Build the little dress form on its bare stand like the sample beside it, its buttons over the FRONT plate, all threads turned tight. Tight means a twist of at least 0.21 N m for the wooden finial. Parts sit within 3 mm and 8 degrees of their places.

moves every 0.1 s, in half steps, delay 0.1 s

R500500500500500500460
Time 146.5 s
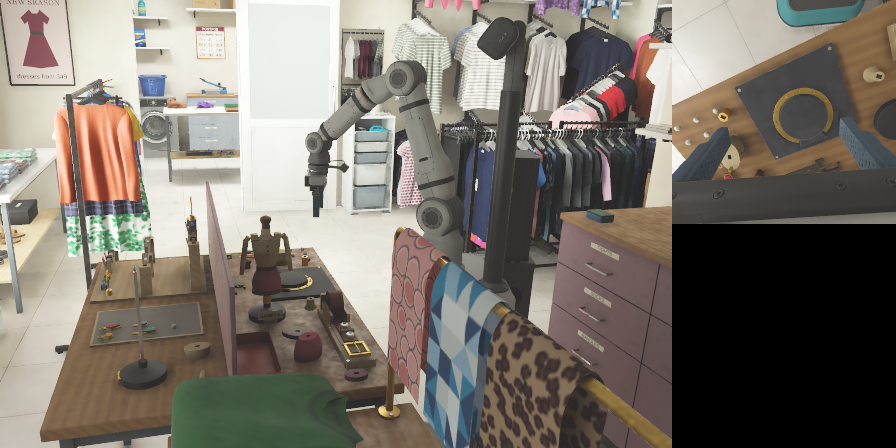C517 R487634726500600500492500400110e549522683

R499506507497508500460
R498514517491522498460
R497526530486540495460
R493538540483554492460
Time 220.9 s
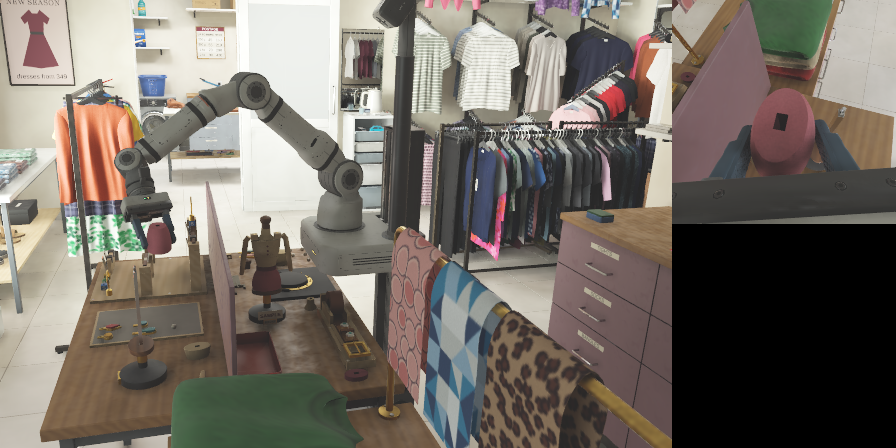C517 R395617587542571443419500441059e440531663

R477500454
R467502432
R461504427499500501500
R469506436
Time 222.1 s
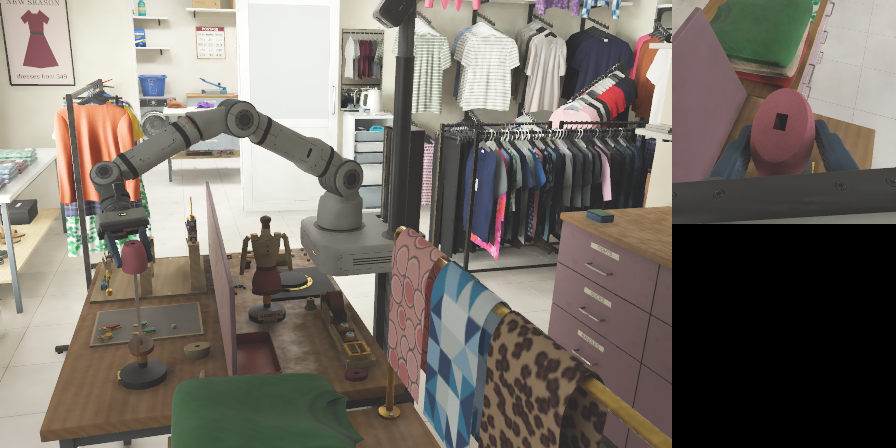C517 R386623568542571443420500441059e432549652

R501512501
hold
hold
hold
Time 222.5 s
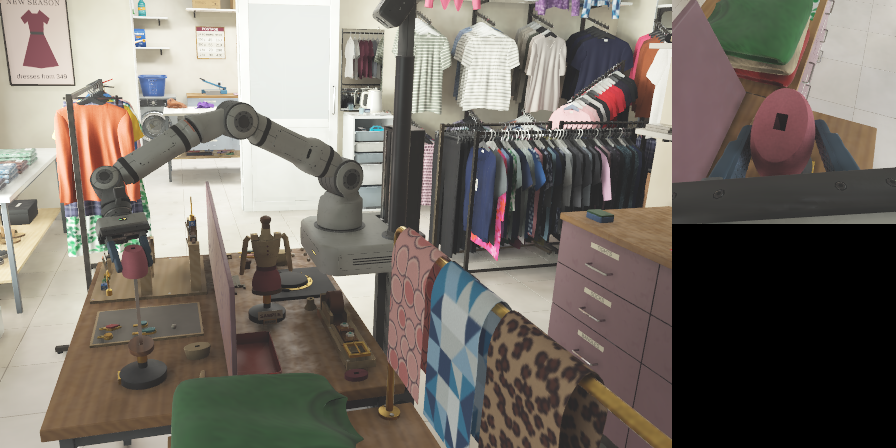C517 R386625568542571443419500441059e432550652

hold
R500506500
R501516499
R501526499
R501536499
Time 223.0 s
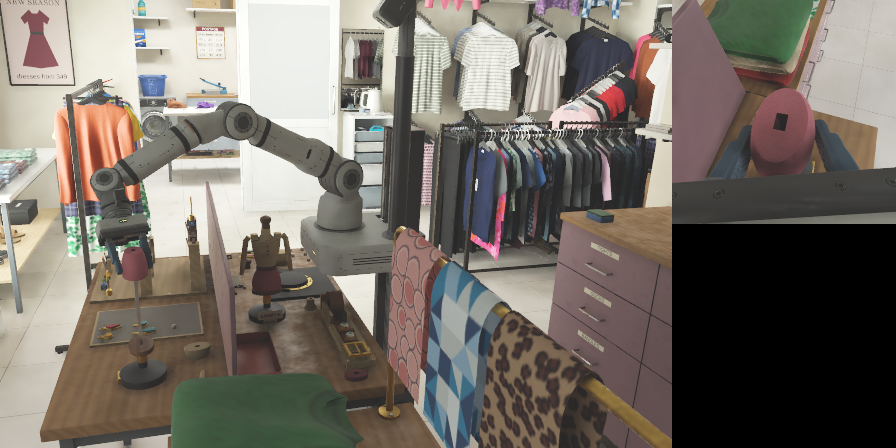C517 R386627568542571443420500441059e432551651

R501558499
R501578499
R501592499
R501596499
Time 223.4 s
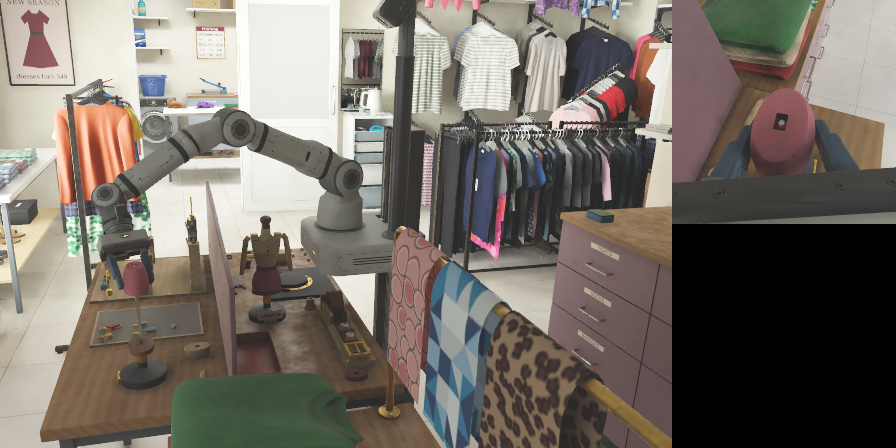C517 R386640568542571443419500441059e429558649

R503598500
R501596499
R501584499
R500568500
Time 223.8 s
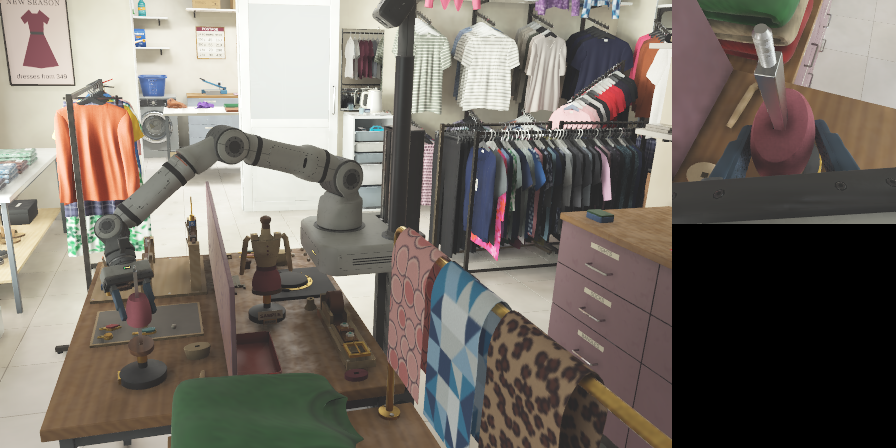C517 R386660568542571443419500441059e425570647

R501550501
R503534500
R501520499
R501512499
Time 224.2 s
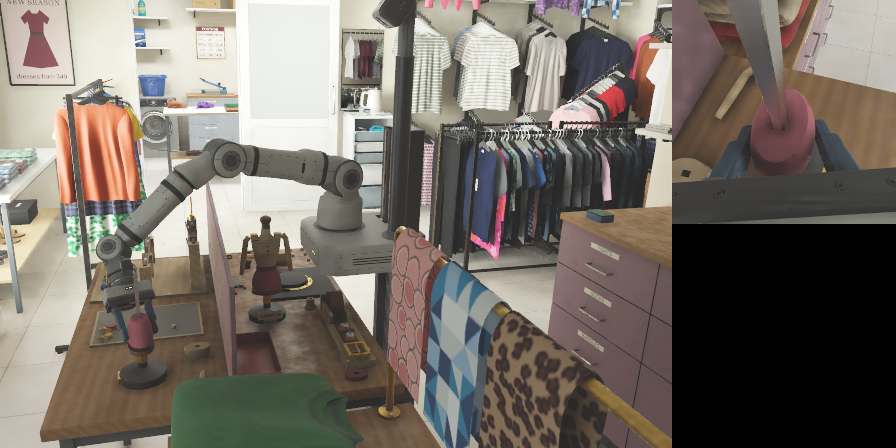C517 R386669568542571443419500441059e424576646

R501506499
hold
hold
R501502499500500500515
hold
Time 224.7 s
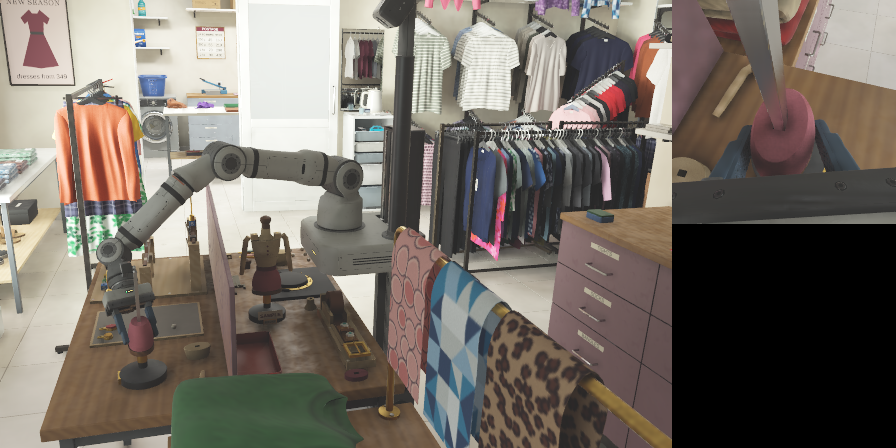C517 R386670568542571443420500441059e424577646

hold
hold
R500498503
hold
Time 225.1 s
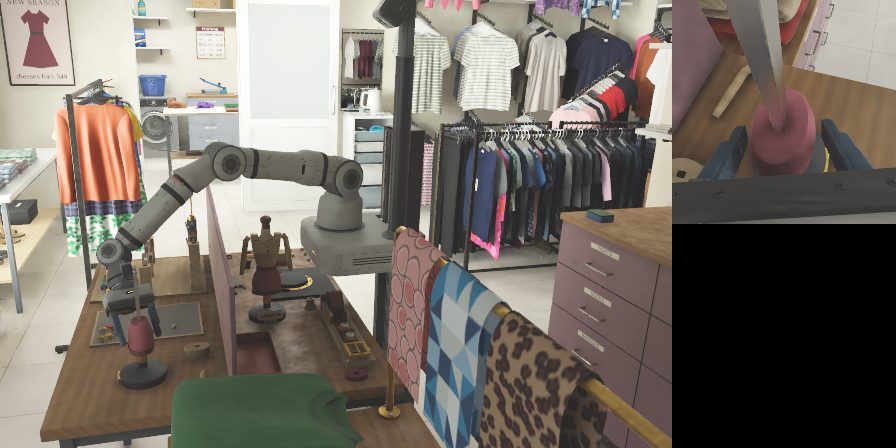C517 R386671568542571443420500441074e424577646

hold
hold
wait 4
R492480509
R485458519
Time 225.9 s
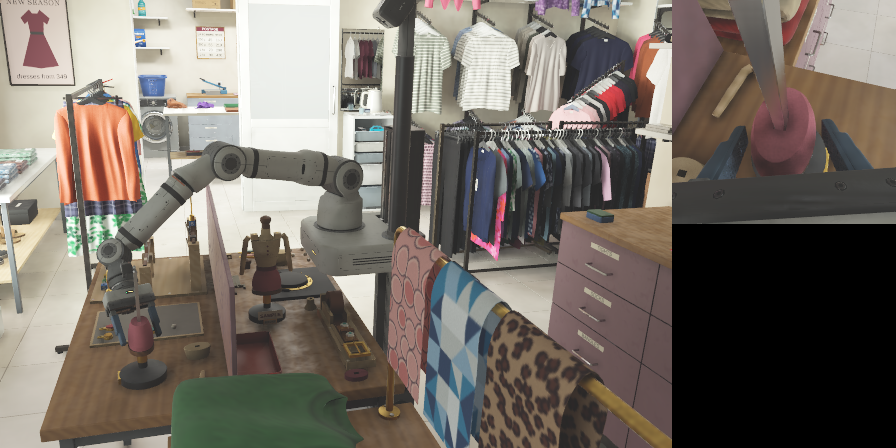C517 R386671568542571443420500441074e424576646

R478426526502498507500
R480404525502494515500
R493386505504484531500
R513386480506472546506
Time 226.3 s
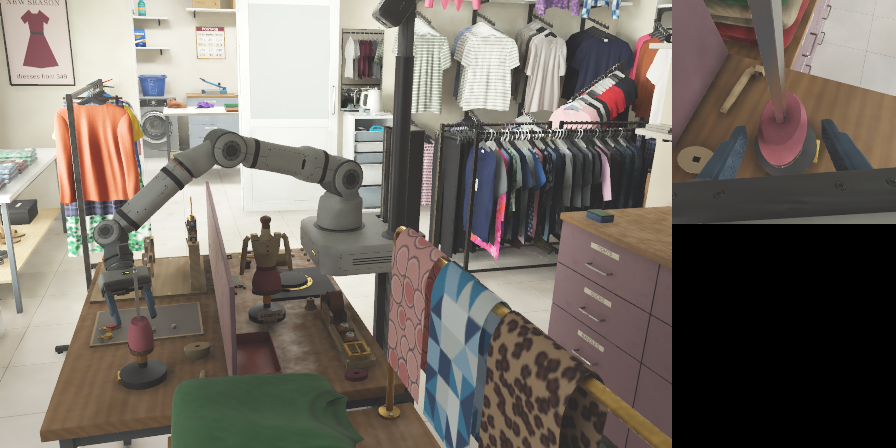C517 R382655573538574445421494439074e427561650

R535392459508460556500
R555404455511452559500
R573418464514444556500
R587432476516440553500
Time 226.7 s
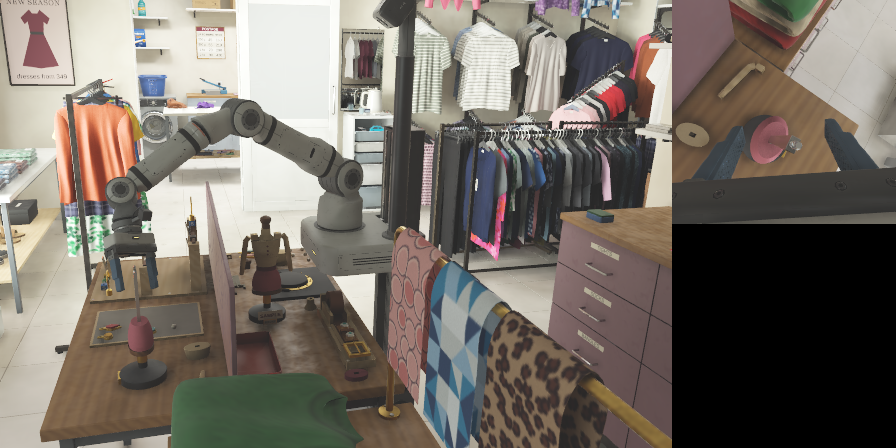C517 R390634565520589458450472418080e444541646

R594444486519436550500
R597452492519436547500
R599460496519434544500
R599466501519432542500
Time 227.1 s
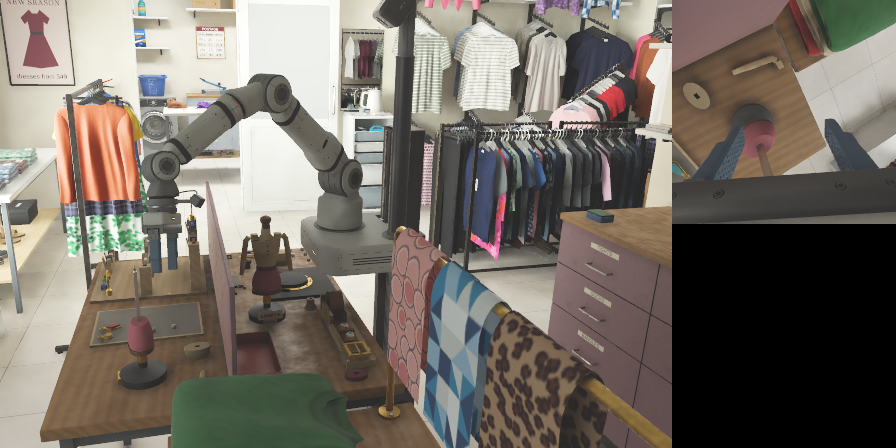C517 R409622563502597474501474403080e462526645

R595472503520430540500
R592476503520432540500
R589484503520432537500
R585492505521430536500
